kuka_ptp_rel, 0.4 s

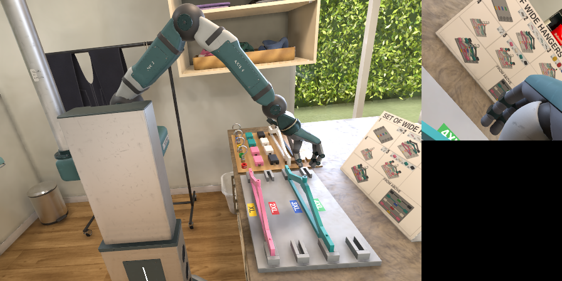R joints 99 41 102 0 -12, -23 -596 183, -13 2 -99, 2 -100 -2, 22, tips 15 28 125, 22 65 125, 4 65 125. Torso joints 852. Base. Camera -730 -310 603, 92 4 -39, 0 -99 -10

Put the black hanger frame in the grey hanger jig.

PTP_REL {A1 -1.05, A2 7.17, A3 -14.26, A4 7.17, A5 2.88}
GRIP(22.1)
